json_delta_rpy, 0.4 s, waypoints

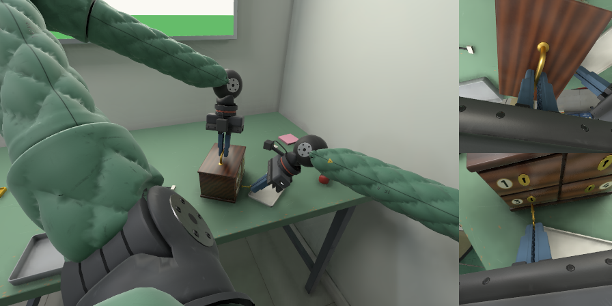R 394 485 40, -53 40 -75, 61 79 0, 2. L 333 590 133, -18 -20 -96, 76 -65 0, 7. Camera 98 88 494, 38 74 -55, 89 -46 0

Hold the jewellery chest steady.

{"right": {"position": {"x": -3.5, "y": 3.2, "z": 0.1}, "rotation": {"roll": 0.0, "pitch": 0.0, "yaw": -0.3}, "grip": 0.00}, "left": {"position": {"x": -0.2, "y": 0.2, "z": 1.4}, "rotation": {"roll": 0.1, "pitch": -0.1, "yaw": 0.5}, "grip": 0.00}}
